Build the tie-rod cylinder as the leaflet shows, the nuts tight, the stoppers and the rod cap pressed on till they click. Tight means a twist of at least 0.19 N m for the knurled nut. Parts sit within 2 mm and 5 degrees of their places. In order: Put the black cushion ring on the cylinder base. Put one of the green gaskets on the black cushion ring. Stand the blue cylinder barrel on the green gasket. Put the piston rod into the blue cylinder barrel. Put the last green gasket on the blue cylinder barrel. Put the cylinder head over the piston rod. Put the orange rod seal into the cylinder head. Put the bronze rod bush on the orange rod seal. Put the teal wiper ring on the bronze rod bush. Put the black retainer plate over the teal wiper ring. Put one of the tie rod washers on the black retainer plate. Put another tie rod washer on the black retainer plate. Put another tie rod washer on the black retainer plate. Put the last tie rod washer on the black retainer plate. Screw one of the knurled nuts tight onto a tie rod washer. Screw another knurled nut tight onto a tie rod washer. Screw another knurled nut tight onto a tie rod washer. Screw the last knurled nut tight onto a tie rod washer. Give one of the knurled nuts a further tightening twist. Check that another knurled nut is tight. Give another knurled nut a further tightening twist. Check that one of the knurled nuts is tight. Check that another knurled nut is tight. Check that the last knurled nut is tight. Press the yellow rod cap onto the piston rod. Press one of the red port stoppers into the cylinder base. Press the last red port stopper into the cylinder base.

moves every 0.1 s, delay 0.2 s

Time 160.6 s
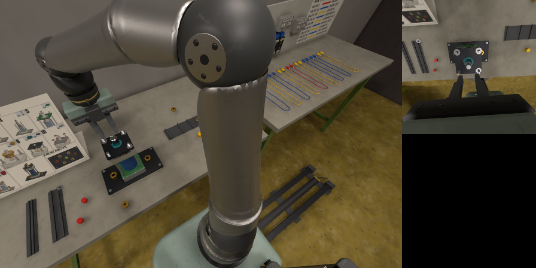C551 R430599336504600494585500552027e507518302

R454525491493529499500e466524530
R455528491492528500500
R456530491492528500500
R457531491493528501500
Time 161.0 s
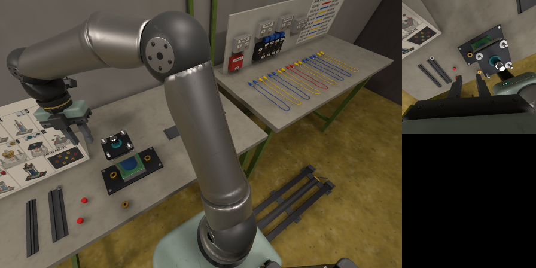C551 R409607332504598482599498512032e492528318

R459533490493528502500
R460535491493529503500
R460536492493529504500
R462536491493529505500
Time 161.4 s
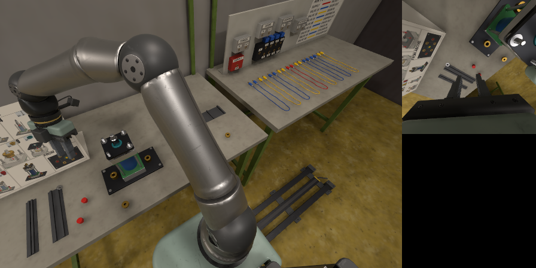C551 R390621328493595471595497470032e478538324

R464538491494529506500
R466539491495527506500
R470538491496522505500e483517503
R476535492497517504500
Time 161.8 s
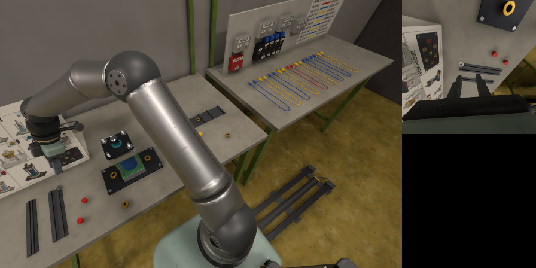C551 R374637324475591468574497432032e469546326

R484526494499510503500
R491516496
R497507499
R499503500500500501500
